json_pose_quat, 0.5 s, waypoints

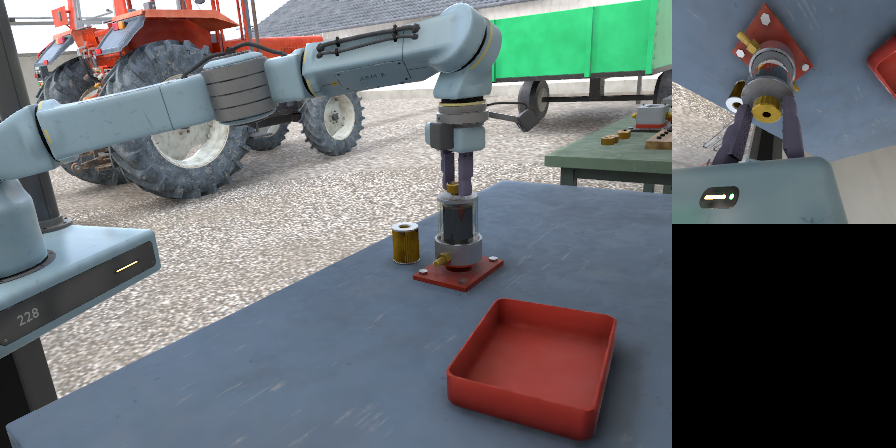R 714 275 140, -1 0 -100, 65 -76 0, 37. Base. Camera 850 -453 324, -41 86 -30, 91 40 -9
{"arm": {"position": [0.714, 0.275, 0.140], "rotation": [0.000, -0.939, -0.345, 0.004], "gripper": 0.037}, "base": [0.000, 0.000, 0.000]}

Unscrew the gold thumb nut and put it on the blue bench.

{"arm": {"position": [0.713, 0.277, 0.140], "gripper": 0.000}, "base": [0.000, 0.000, 0.001]}
